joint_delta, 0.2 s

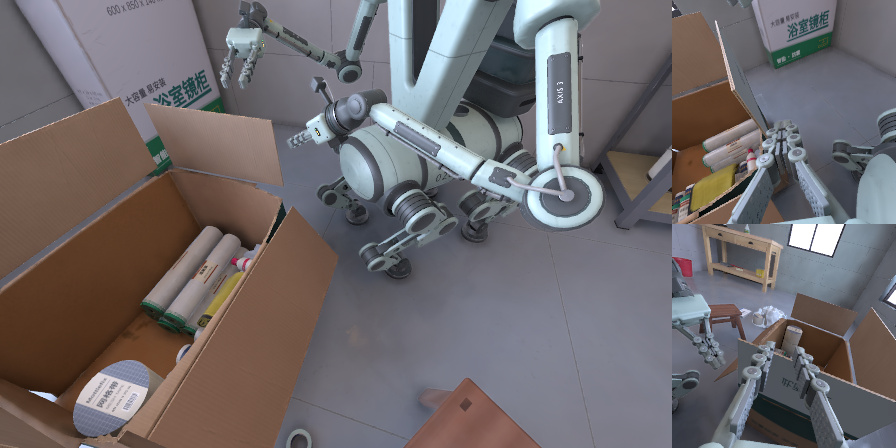R joints -2 27 15 122 -92 74 -47, 500 -170 586, 49 82 -29, 86 -50 2, 29. L joints 26 45 -62 132 -147 45 13, 415 -42 463, 38 -72 -58, -88 -47 0, 0. Torso joints 36. Camera 608 596 848, -29 -63 -72, -90 44 -2

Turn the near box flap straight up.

R456483471509467501459472 L494608492512554396462500
